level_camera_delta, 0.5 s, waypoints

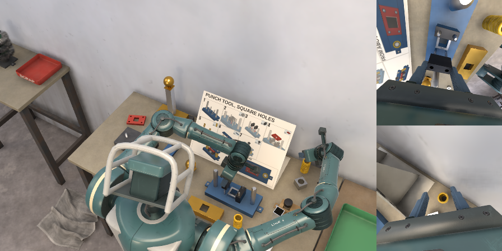R 433 1303 983, -15 78 60, 97 0 24, 54. L 92 1309 876, -20 97 13, -52 1 -85, 56. Base. Camera 1429, -4 75 66, 100 5 0

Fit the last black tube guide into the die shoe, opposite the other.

R500500500 L500549500500500500490 B500500500
